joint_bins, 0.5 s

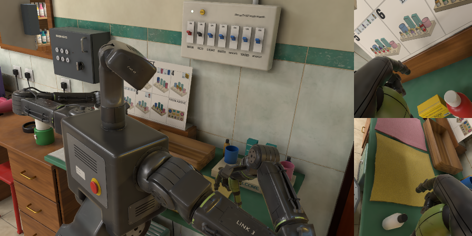R joints 23 74 -10 139 103 -75 -20, 285 -207 970, 0 0 -100, 26 96 0, 72, tips 15 -12 123, 15 105 123, 7 43 74, -10 40 66, -21 39 59. L joints 87 107 -94 126 41 -56 67, 384 517 949, 21 13 -97, -83 -50 -24, 72, tips 15 12 123, 16 -105 123, 6 -44 77, -10 -40 66, -21 -39 60. Torso joints 383. Base. Camera -384 -651 1559, 65 66 -39, 72 -69 4

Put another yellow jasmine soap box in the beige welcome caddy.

128 128 128 128 128 128 128 191 128 128 128 128 128 128 128 128 128 128 128 128 128 128 128 127 128 125 129 122 131 133 121 128 114 129 128 143 130 128 128 128 128 128 128 128 128 128 128 128 128 128
